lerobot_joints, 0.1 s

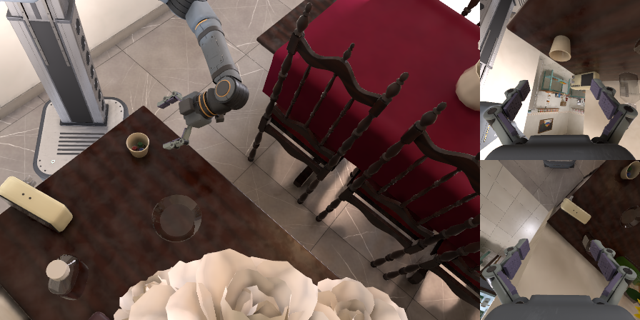R joints 107 -22 10 7 -115 24, 607 21 408, 0 0 -100, 0 100 0, 106. L joints 9 66 75 111 -101 -85, 433 426 146, 1 -73 -68, 98 15 -15, 106. Torso joints 823. Camera 965 471 1051, -43 15 -89, 6 99 14
{"right_j1.pos": 107.3, "right_j2.pos": -22.2, "right_j3.pos": 9.6, "right_j4.pos": 7.1, "right_j5.pos": -115.4, "right_j6.pos": 24.3, "right_grip.pos": 100, "left_j1.pos": 9.4, "left_j2.pos": 65.8, "left_j3.pos": 75.2, "left_j4.pos": 110.8, "left_j5.pos": -101.3, "left_j6.pos": -85.2, "left_grip.pos": 100, "t1.pos": 823.4}

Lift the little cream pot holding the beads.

{"right_j1.pos": 106.7, "right_j2.pos": -22.2, "right_j3.pos": 10.6, "right_j4.pos": 6.9, "right_j5.pos": -116.0, "right_j6.pos": 24.4, "right_grip.pos": 100, "left_j1.pos": 9.0, "left_j2.pos": 58.5, "left_j3.pos": 72.3, "left_j4.pos": 109.0, "left_j5.pos": -101.5, "left_j6.pos": -97.2, "left_grip.pos": 100, "t1.pos": 823.5}
